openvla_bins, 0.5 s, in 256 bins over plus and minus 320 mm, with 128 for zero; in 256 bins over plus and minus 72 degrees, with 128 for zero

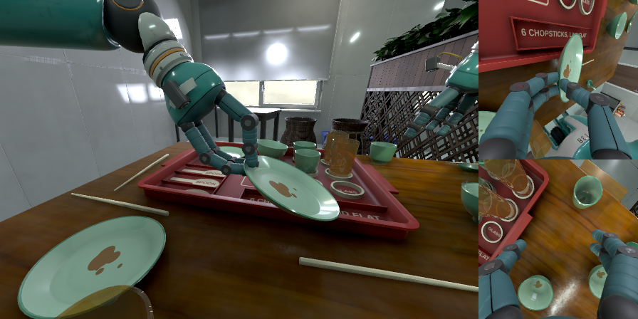R 415 -67 403, -14 77 62, 90 -16 40, 102, tips 0 -60 145, 12 59 146, -12 59 147. L 7 3 257, 62 78 9, 73 -52 -44, 0, tips 0 10 145, 12 -5 145, -12 -4 146. Base. Head 0 21. Camera 955, 0 -94 -35

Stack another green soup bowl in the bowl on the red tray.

176 139 113 122 149 134 207 128 128 128 128 128 128 128 128 128 107 105 173 128 83 110 0 128 128 128 128 128 128 128 128 128 128 128 128 128 128
